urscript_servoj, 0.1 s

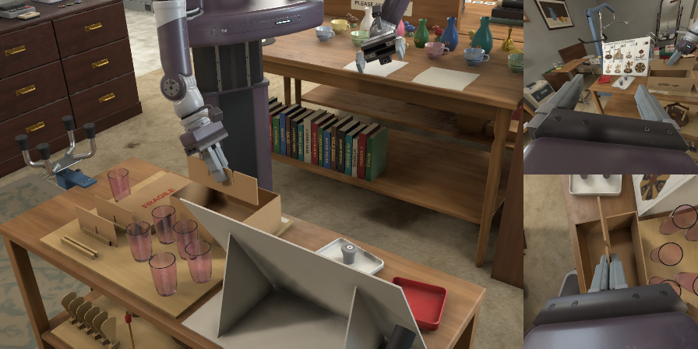R joints 16 36 60 72 114 23 21, 479 -227 152, 43 25 -87, 51 -86 1, 6. L joints 61 55 36 112 -93 -84 135, 349 252 303, 83 -56 -7, -54 -76 -37, 94. Torso joints 884. Base. Camera 1592 -537 796, -82 30 -49, 37 93 -5
servoj([0.2830, 0.6225, 1.0547, 1.2579, 1.9811, 0.3998, 0.3750]) # right
rq_move(238) # right
servoj([1.0665, 0.9540, 0.6302, 1.9629, -1.6234, -1.4723, 2.3536]) # left
rq_move(0) # left
set_torso([0.884])
set_base([0.000, 0.000, 0.0000])

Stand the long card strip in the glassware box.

servoj([0.2828, 0.6330, 1.0503, 1.2531, 1.9783, 0.4031, 0.3791]) # right
rq_move(242) # right
set_base([0.000, 0.000, 0.0003])
